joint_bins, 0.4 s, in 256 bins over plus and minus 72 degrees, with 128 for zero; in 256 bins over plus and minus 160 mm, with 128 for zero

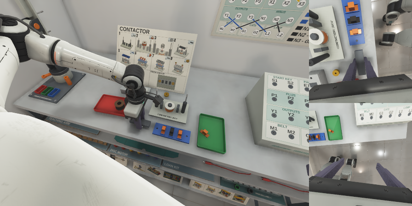R joints 121 64 -100 123 -69 98 -121, 350 -267 254, 0 0 -100, 0 -100 0, 128. L joints 94 55 -117 116 -99 67 -15, 387 251 19, 0 0 -100, -98 -22 0, 28. Torso joints 347. Base. Head 29 49. Camera 138 38 532, 57 32 -76, 49 -87 0

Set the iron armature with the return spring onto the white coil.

128 128 128 128 128 128 128 255 131 127 131 129 132 132 129 0 128 128 128 128 128 128
